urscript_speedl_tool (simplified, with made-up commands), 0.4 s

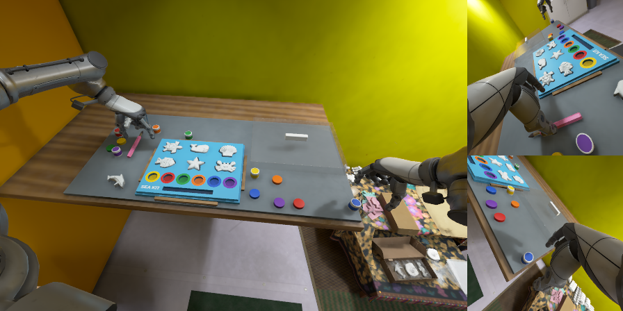R 380 489 341, 0 100 0, -41 0 91, 55, tips 11 2 134, 16 100 135, 7 47 80, -11 43 71. L -338 499 591, 0 100 -6, -100 0 -4, 54, tips 11 -2 134, 16 -99 137, 7 -47 80, -11 -43 71. Base. Head 15 46. Camera 573, 0 71 70, 100 0 0

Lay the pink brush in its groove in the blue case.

right: speedl(in_tool([0.044, 0.016, 0.042, 0.00, 0.00, 0.00]), a=5)
right: rq_move(177)
right: set_thumb([0.006, 0.034, -0.030])
right: set_index([0.000, -0.035, -0.031])
right: set_middle([0.000, 0.000, 0.000])
right: set_ring([0.000, 0.000, 0.000])
left: speedl(in_tool([-0.008, 0.053, 0.034, 0.00, 0.00, 0.00]), a=5)
left: rq_move(170)
left: set_thumb([0.009, -0.030, -0.029])
left: set_index([0.000, 0.028, -0.017])
left: set_middle([0.000, 0.000, 0.000])
left: set_ring([0.000, 0.000, 0.000])
set_base([0.000, 0.000, 0.000])
set_head([0.00, 0.00])
